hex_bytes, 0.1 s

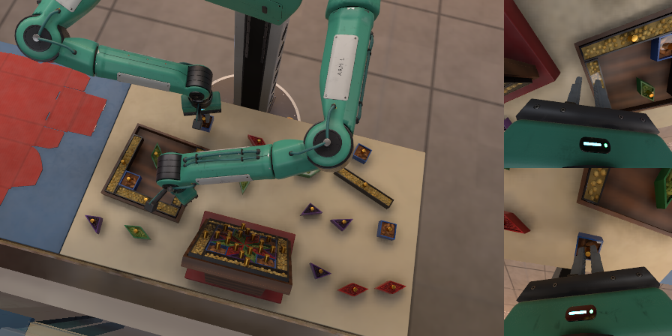R -97 1060 537, 0 100 0, -99 0 -14, 11. L -148 1053 287, -1 100 0, -66 0 75, 24. Base. Camera 1139, 5 94 33, 100 -5 0

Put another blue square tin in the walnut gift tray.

8178517B8800800800FFF7047507F6800800800C7B800800800
